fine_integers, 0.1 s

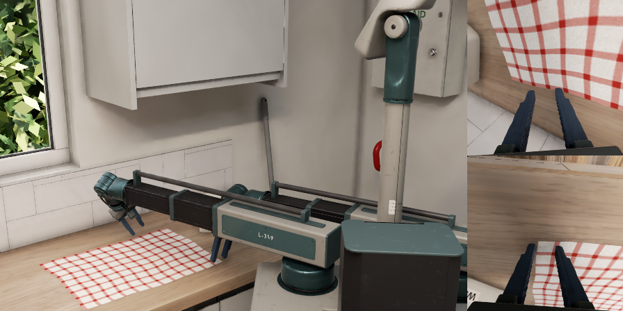R 385 440 934, 27 25 -93, -69 72 -1, 32. L 519 741 960, 55 -19 -82, -59 61 -53, 32. Camera -1239 206 1742, 95 11 -28, 11 -99 0
38525,43954,93386,-10407,25792,1855,3201,51880,74069,95992,-10852,24016,-5739,3201

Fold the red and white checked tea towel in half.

38760,44063,92781,-10681,26491,1520,3201,51877,74066,96003,-10849,24010,-5748,3201
